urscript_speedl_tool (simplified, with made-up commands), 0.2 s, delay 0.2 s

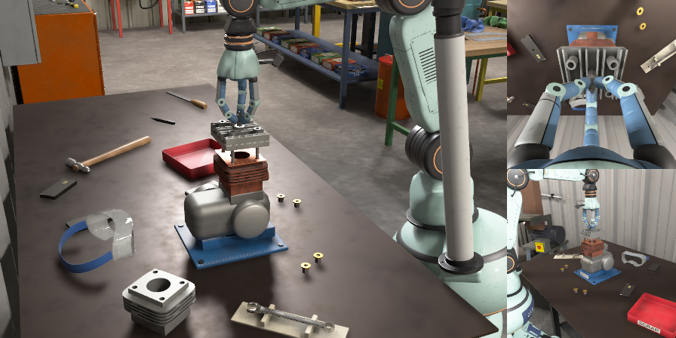R -32 410 1187, 0 100 0, -15 0 -99, 6, tips 0 -10 147, 10 7 147, -9 5 146. Base. Camera 711, 0 41 91, 100 0 0

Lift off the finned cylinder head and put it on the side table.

speedl(in_tool([0.000, 0.000, -0.066, 0.00, 0.00, 0.00]), a=5)
rq_move(234)
set_thumb([0.000, 0.000, 0.000])
set_index([0.000, 0.000, 0.000])
set_middle([0.000, 0.000, 0.000])
set_base([0.000, 0.000, 0.00])
